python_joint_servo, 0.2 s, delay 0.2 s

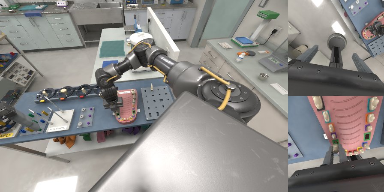R joints 80 27 -106 96 -70 -11 17, 495 -202 77, 0 0 -100, -62 -79 0, 17. L joints 138 20 -100 125 -67 40 -160, 371 112 463, 0 0 -100, 0 -100 0, 110. Torso joints 910. Base. Head -47 52. Camera 102 -56 716, 43 -45 -78, -73 -69 0
right.servo_j([1.401, 0.470, -1.851, 1.680, -1.229, -0.188, 0.293])
right.gripper.move(0.017)
left.servo_j([2.407, 0.343, -1.746, 2.189, -1.167, 0.700, -2.788])
left.gripper.move(0.110)
torso.move(0.910)
base.move(0.000, 0.000, 0.000)
head.move(-0.813, 0.901)

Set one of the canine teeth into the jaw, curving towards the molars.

right.servo_j([1.389, 0.468, -1.855, 1.666, -1.219, -0.195, 0.281])
right.gripper.move(0.000)
